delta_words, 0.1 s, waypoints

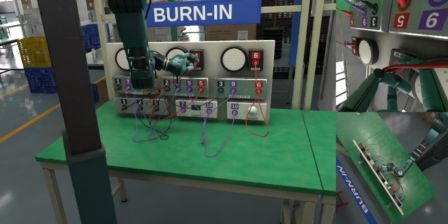R 115 354 1426, 82 13 56, -49 -34 80, 29, tips 0 30 106, 21 12 149, -12 7 152. Base. Camera 676, -3 39 92, 100 7 0

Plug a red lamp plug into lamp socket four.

R left 1 down 1 near 4 tipaway 0 close 2t500500500i496498502m499501498 B500500500
